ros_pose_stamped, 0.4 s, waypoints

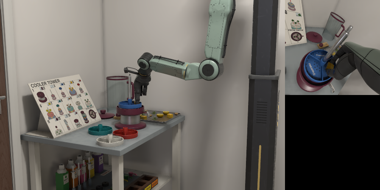R 550 -140 141, 10 4 -99, 40 -92 0, 12, tips 20 30 148, 21 70 150, 9 53 82, -13 50 73. Camera -238 1842 548, 35 -92 -17, -93 -36 -1
pose: {position: {x: 0.5502, y: -0.1396, z: 0.1411}, orientation: {x: -0.978, y: -0.201, z: -0.051, w: 0.011}}
gripper: {position: 0.0123}
thumb: {thumb_x: 0.0199, thumb_y: 0.0304, thumb_z: 0.1484}
index: {index_x: 0.0213, index_y: 0.0705, index_z: 0.1502}
middle: {middle_x: 0.0085, middle_y: 0.0531, middle_z: 0.0815}
ring: {ring_x: -0.0133, ring_y: 0.0495, ring_z: 0.0726}

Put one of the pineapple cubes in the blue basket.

pose: {position: {x: 0.5501, y: -0.1397, z: 0.1412}, orientation: {x: -0.978, y: -0.201, z: -0.052, w: 0.011}}
gripper: {position: 0.0145}
thumb: {thumb_x: 0.0199, thumb_y: 0.0293, thumb_z: 0.1484}
index: {index_x: 0.0213, index_y: 0.0715, index_z: 0.1502}
middle: {middle_x: 0.0085, middle_y: 0.0531, middle_z: 0.0805}
ring: {ring_x: -0.0133, ring_y: 0.0495, ring_z: 0.0727}
